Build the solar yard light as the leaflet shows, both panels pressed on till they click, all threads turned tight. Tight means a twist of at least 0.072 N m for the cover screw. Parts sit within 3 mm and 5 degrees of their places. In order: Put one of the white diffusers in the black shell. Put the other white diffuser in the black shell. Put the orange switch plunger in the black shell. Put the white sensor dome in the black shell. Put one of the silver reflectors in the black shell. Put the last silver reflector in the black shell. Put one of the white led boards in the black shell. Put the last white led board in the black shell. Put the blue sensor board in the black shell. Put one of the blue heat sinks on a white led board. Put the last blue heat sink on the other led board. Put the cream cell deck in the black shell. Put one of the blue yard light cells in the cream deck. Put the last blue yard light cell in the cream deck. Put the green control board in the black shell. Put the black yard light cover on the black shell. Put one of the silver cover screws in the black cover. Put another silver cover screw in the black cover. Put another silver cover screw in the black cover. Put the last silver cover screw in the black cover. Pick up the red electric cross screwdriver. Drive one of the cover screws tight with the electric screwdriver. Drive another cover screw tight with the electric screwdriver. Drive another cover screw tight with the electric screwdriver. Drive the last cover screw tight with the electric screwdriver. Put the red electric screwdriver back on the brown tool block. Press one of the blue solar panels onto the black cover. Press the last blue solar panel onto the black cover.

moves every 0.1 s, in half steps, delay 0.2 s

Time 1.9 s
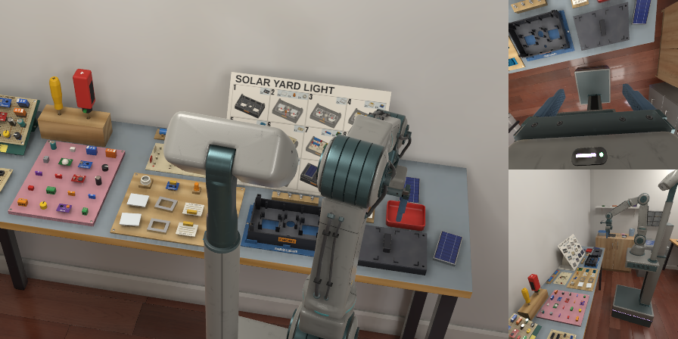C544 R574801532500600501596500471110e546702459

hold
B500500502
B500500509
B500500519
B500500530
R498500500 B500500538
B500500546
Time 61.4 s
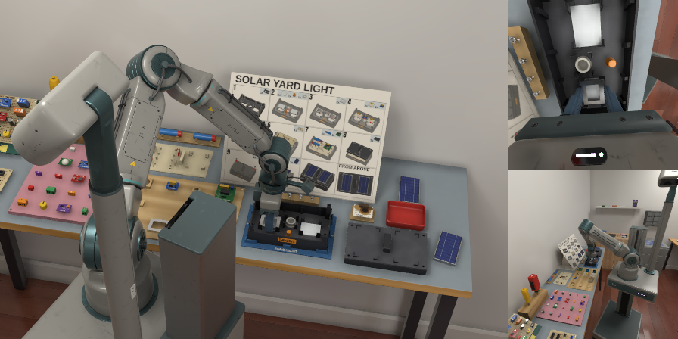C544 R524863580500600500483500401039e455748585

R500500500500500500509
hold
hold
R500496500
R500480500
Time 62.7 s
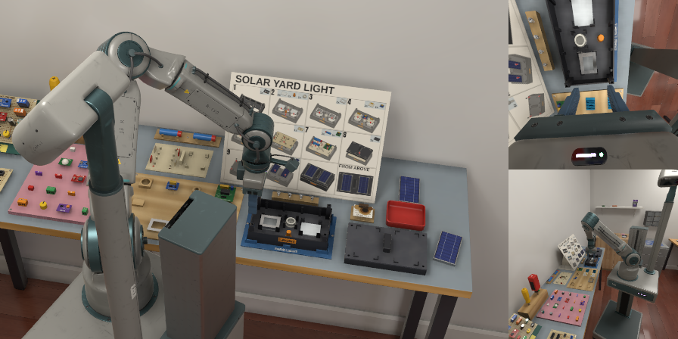C544 R504843579500600501483501401054e436733575

R384500496
R382500496e410480451
R384500496e412482445
R384500496500502502500e416484439
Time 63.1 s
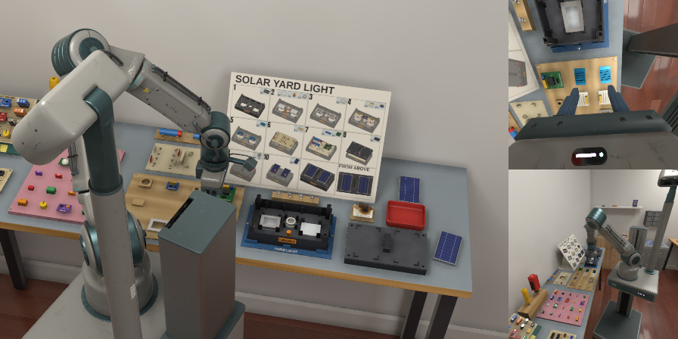C544 R483843578501600500482500402054e417727566

R388506496e422490441
R398522496
R414542497
R448556498
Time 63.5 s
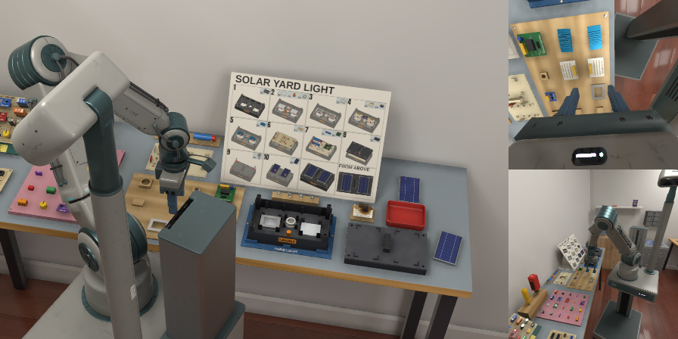C544 R459845578500600500481500402054e400725554

R478560501500502500500
R496548500
R500530500
R500512500
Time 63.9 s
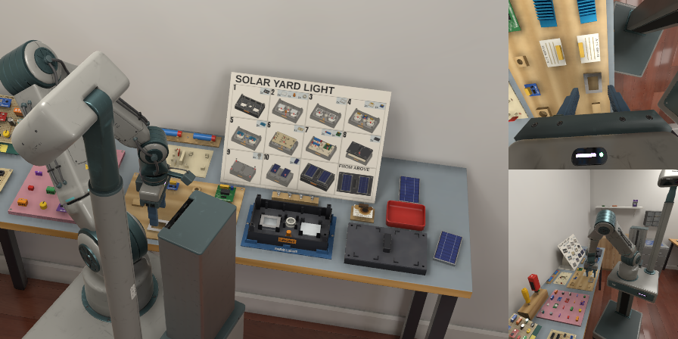C544 R452857578500600500480500402054e398731559

hold
R500500500
hold
R500502500
R502512500
R502522500500498500500
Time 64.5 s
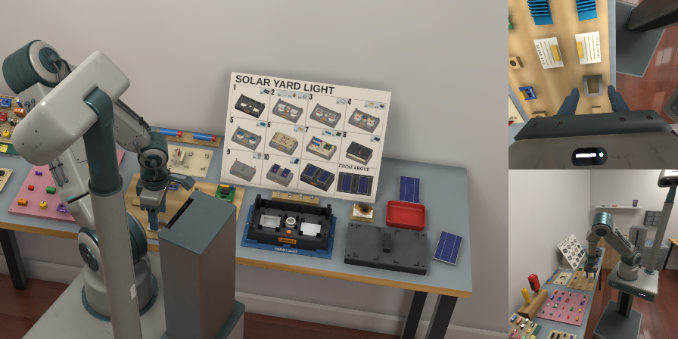C544 R452858577500600500480500402054e399732561

R500528500
R500526500
R500520500
R500512500
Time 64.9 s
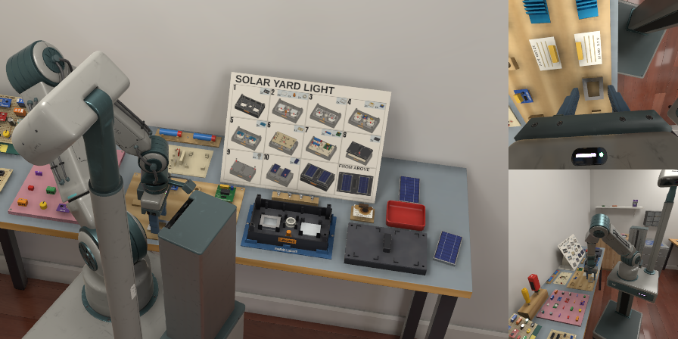C544 R452863577500600500481500402054e399735565

hold
hold
R500500500500500500480
hold
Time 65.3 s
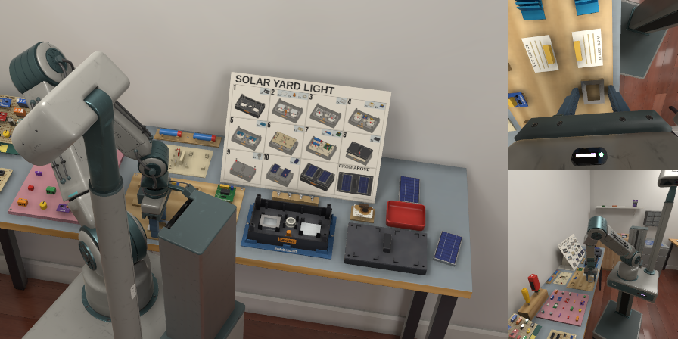C544 R452865577500600500481500402054e400737567

hold
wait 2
R500490500
R500474500e495482480
R500448500e492462456
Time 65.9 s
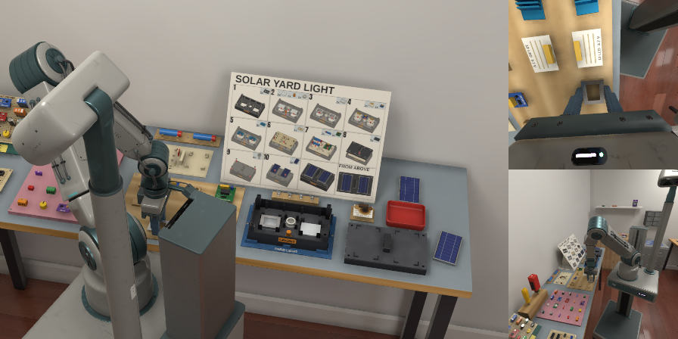C544 R452865577500600500481500402039e400736566

R502424500e492448434
R520416497e502448438
R548422496e519460461
R578446499e540478501
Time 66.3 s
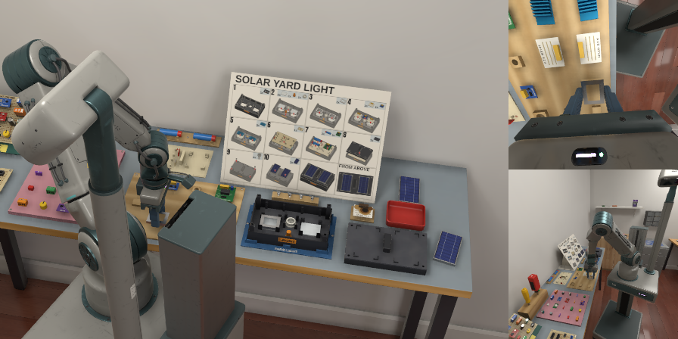C544 R453853578500600500481500402039e399727555

R598474501e561498536
R608494498500500500500e574510555
R612500498
R610500498
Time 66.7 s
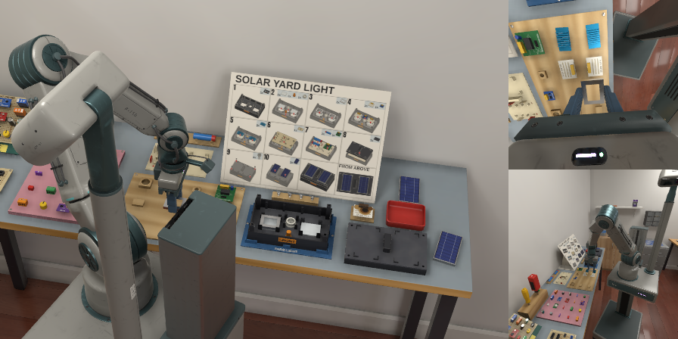C544 R469843577500600500481500402039e410725560

R610500498
R610500498
R610500498500498500500e582528541
R610500498e581530537
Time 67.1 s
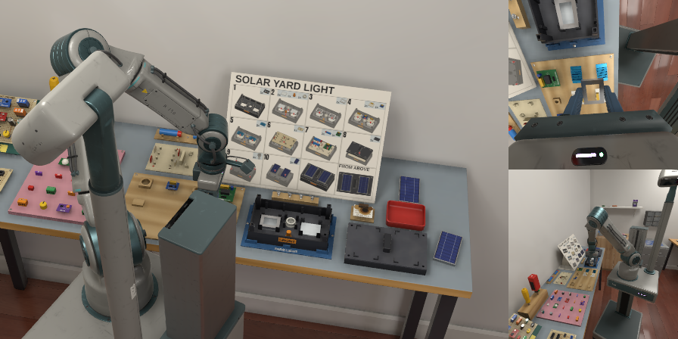C544 R496843577500600500481500402039e428729570

R610500498e583530531
R610498496e583530523
R610498496e583534519
R610500498e585536515
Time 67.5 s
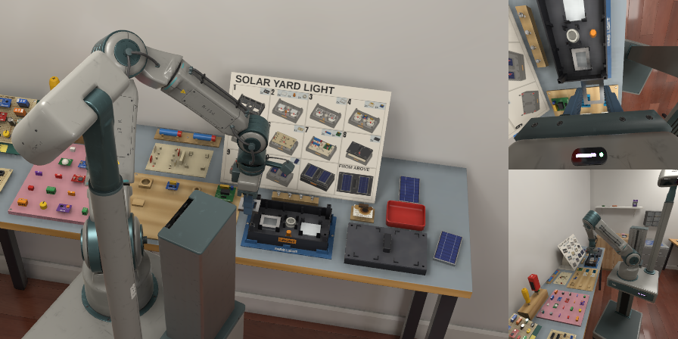C544 R516844576499600500482500402039e446735577

R610500498502498498500e584536511
R602512498e582540507
R586532497
R560550498
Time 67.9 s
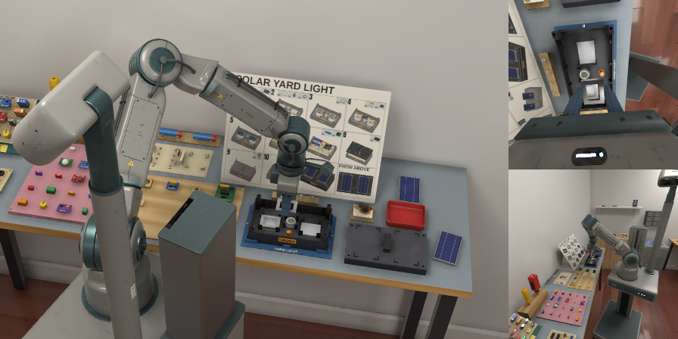C544 R541844576500600500483500401039e464743579

R530556499
R510548502500500498500
R500534500
R500520500
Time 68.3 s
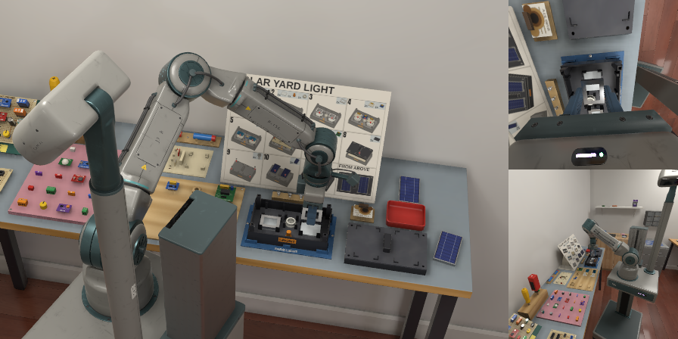C544 R549854575500600500483500401039e473752581

hold
hold
hold
hold
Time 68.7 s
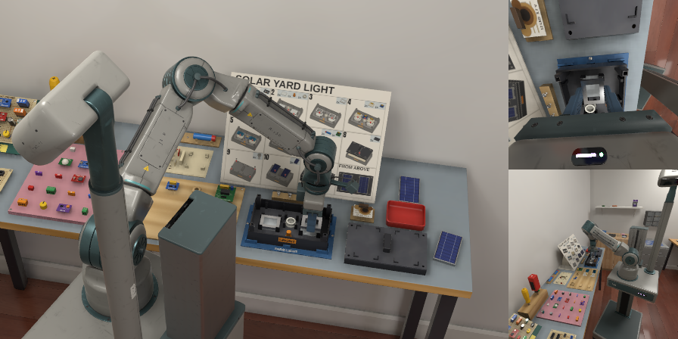C544 R550857575500600500483500401039e474753581

R498500500
R498504500
R498506500500498500500
R500510500
R500512500
R500512500
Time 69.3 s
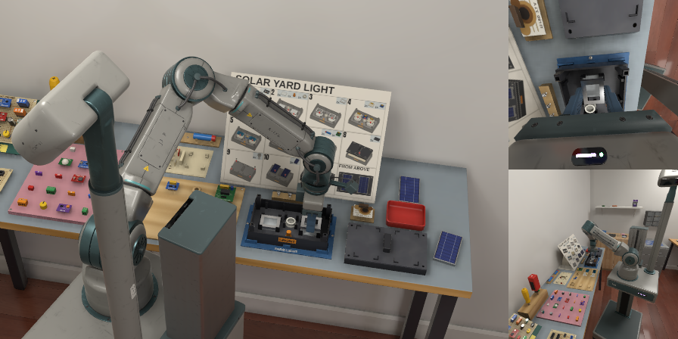C544 R549859575500600500484500401039e474753581

R498512500
R500512500
R500512500
R500510500
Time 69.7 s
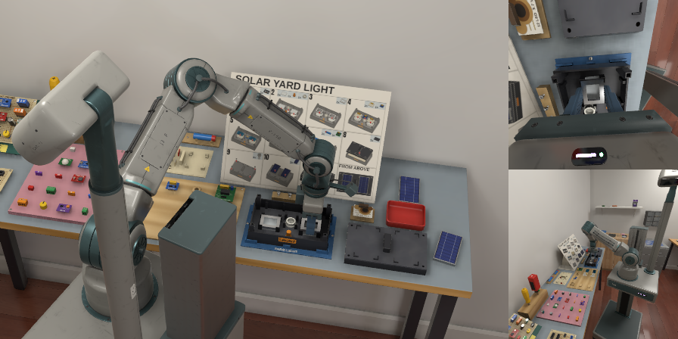C544 R549861575500600500484500401039e475755582

R500506500
hold
hold
R500502500500500500510
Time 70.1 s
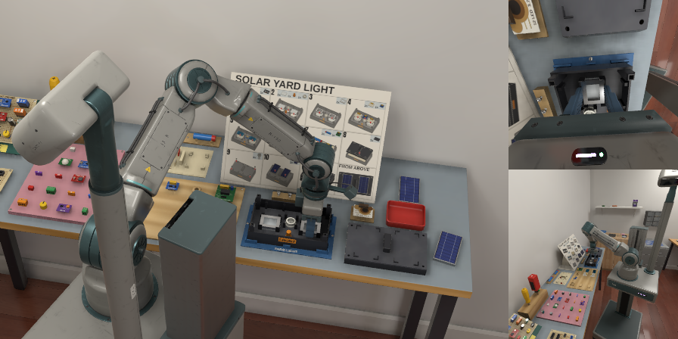C544 R549863575500600500484500401039e476755582

R500502500500500500509
hold
hold
R500490498
R500474500
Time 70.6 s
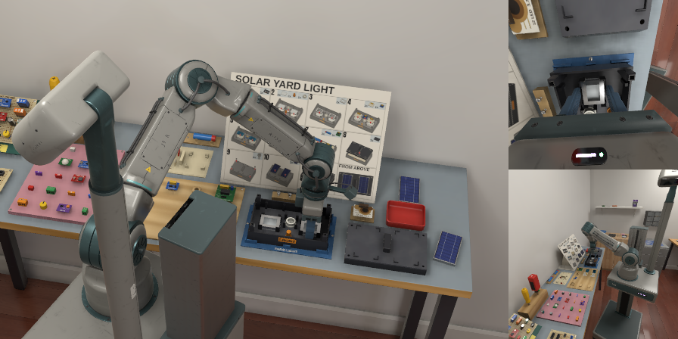C544 R549863575500600500484500401048e476756582

R498452500e482476495
R492426500e472464491
R480420501500490500500e463452485
R462436499500470500500e459446481
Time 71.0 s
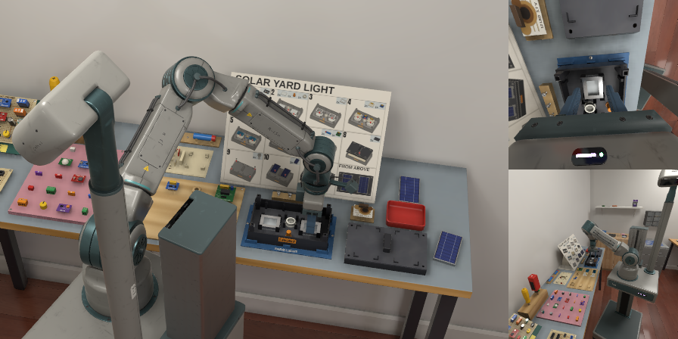C544 R549853575500600500484500401048e472751581

R448462502500452502472e457448482
R442484502500442500500
R440496502500438500500
R440500500500436500500
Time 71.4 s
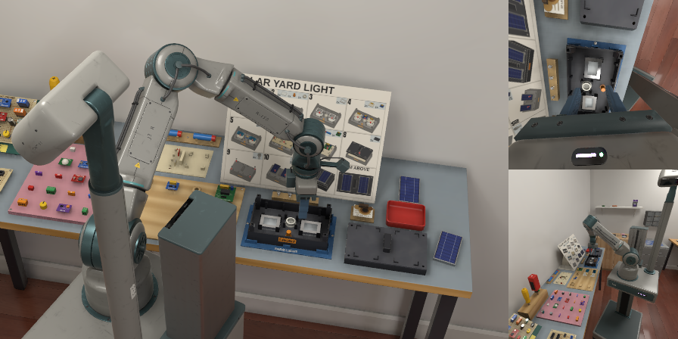C544 R538844576500600501519500402020e463740577

R440500502498436502500
R440500502498436502500
R440500502500436500500
R440500500500436500500e471466471
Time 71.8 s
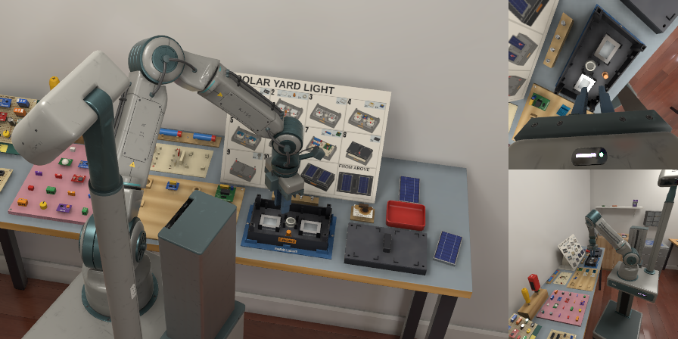C544 R527844576500600500557500418020e457731571

R440498500500436500500e471470471
R440500502500438500500
R442500502500438500500
R442500502500436502500
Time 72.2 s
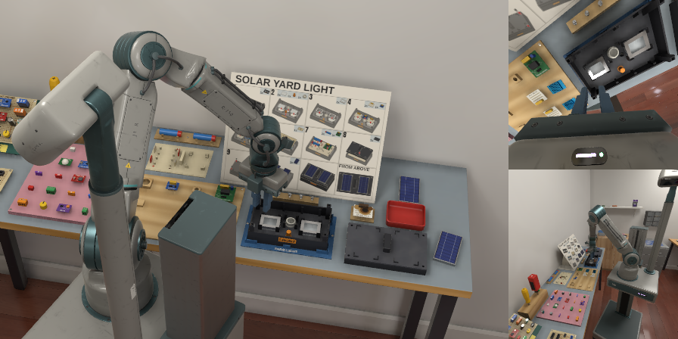C544 R513844576500600500590500457020e451724564

R440500502500436502500
R440500502500436500500
R440500502500438500500
R440500502500438500500
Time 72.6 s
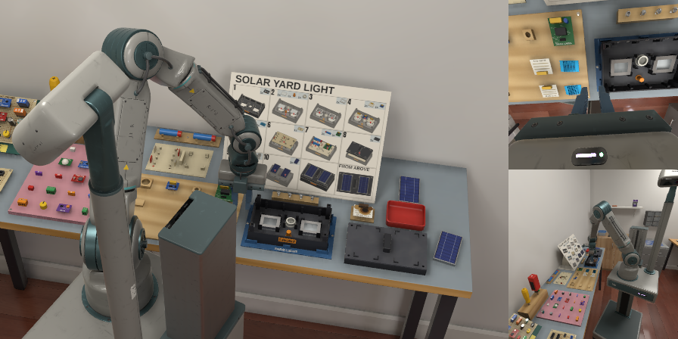C544 R502844577500600500600500496020e448718557

R442500500500436500500
R440498500500436500500
R440500502500436500500
R440500502500438502500
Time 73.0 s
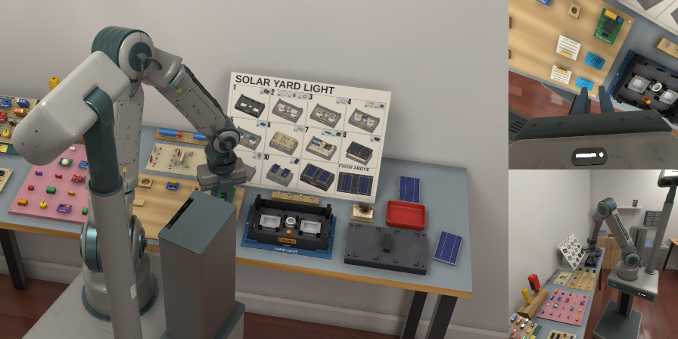C544 R489844577500600500591500541020e445714550

R442504502500438502500
R444512500500436500500
R452522502500438500500
R464534501500440500500
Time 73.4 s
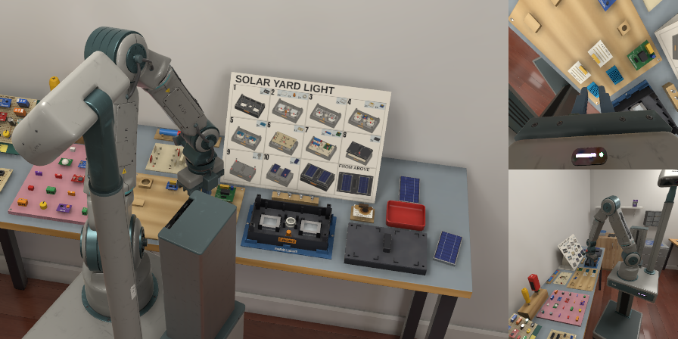C544 R477845577500600500563500578020e443711546

R476542501500446500500
R488540500500456500500
R496530500500466502500e519514525
R500520500500476502500e515510517
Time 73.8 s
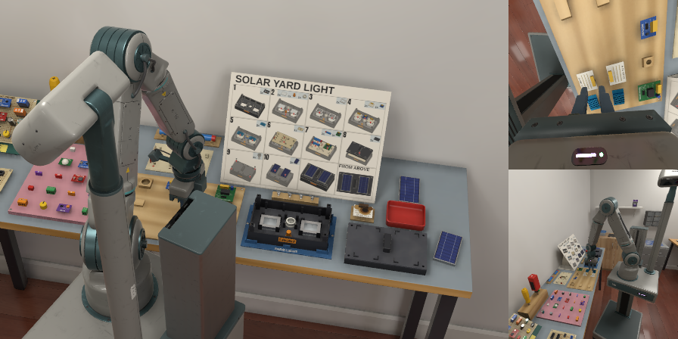C544 R471853578501600500529500596020e447714550

R500512500500486500500
hold
hold
hold
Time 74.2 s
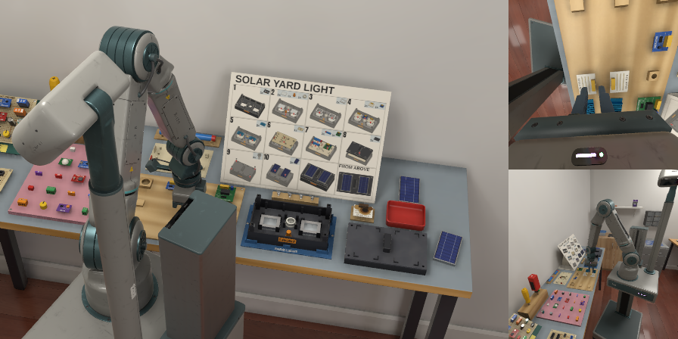C544 R471856578500600500517500599020e448716553

R500512500
R498522502500502500500
R498528502
R500528502
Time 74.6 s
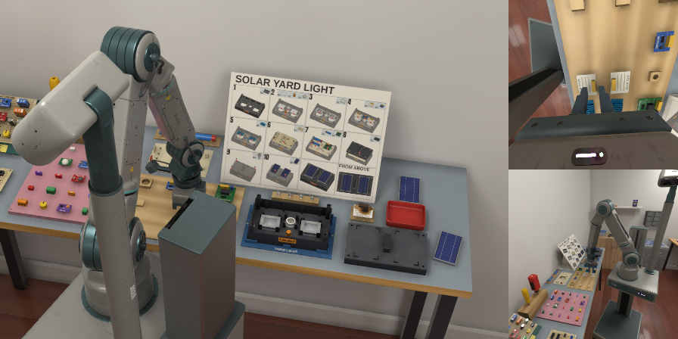C544 R471858578500600500518500598020e450717555

R500522500
R500512500
R500504500
hold
